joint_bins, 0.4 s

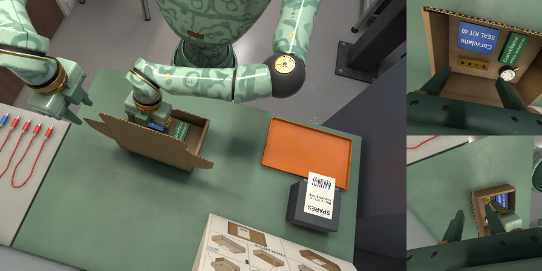R joints 96 26 -72 78 131 -126 6, 572 -134 1015, -1 10 -99, -100 0 1, 40. L joints 94 10 -100 89 100 -92 108, 511 -12 865, 20 -1 -98, 3 100 -1, 89. Torso joints 281. Base. Camera 741 188 1591, -34 -6 -94, -33 94 6

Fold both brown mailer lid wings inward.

128 128 128 128 128 128 128 93 141 150 141 152 148 116 80 115 128 128 128 128
